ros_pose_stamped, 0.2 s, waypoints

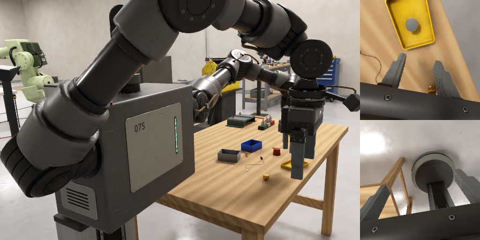R 452 70 315, 0 0 -100, 0 -100 0, 110. L 269 756 105, 0 1 -100, 66 -75 0, 47. Base. Camera 559 -548 553, -53 81 -23, 84 54 -4
right_pose: {position: {x: 0.4522, y: 0.0703, z: 0.3154}, orientation: {x: 1.000, y: 0.000, z: -0.001, w: 0.001}}
right_gripper: {position: 0.1100}
left_pose: {position: {x: 0.2694, y: 0.7560, z: 0.1049}, orientation: {x: -0.935, y: -0.355, z: -0.003, w: 0.002}}
left_gripper: {position: 0.0467}
base: {forward: 0.0000, left: 0.0000, turn_left: 0.000}

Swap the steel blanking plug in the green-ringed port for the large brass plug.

right_pose: {position: {x: 0.4516, y: 0.0696, z: 0.3160}, orientation: {x: 1.000, y: 0.000, z: 0.000, w: 0.000}}
left_pose: {position: {x: 0.2514, y: 0.7072, z: 0.1115}, orientation: {x: -0.935, y: -0.355, z: -0.002, w: -0.001}}
